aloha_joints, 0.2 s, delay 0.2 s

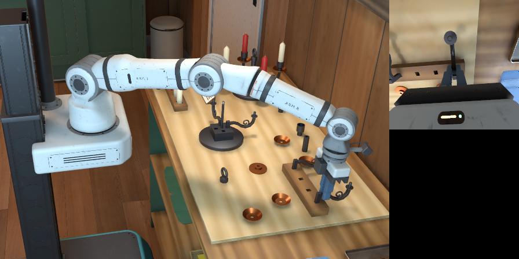R joints 37 72 34 -2 78 -37, 654 -454 65, -6 1 -100, 0 -100 -1, 10. Torso joints 489. Base. Camera -6 -1535 998, 22 83 -52, 97 -24 3
[0.644, 1.249, 0.589, -0.030, 1.353, -0.638, 0.09, 0.489, 0.000, 0.000, 0.000]

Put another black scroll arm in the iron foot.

[0.642, 1.228, 0.582, -0.030, 1.381, -0.637, 0.00, 0.489, 0.000, 0.000, 0.000]
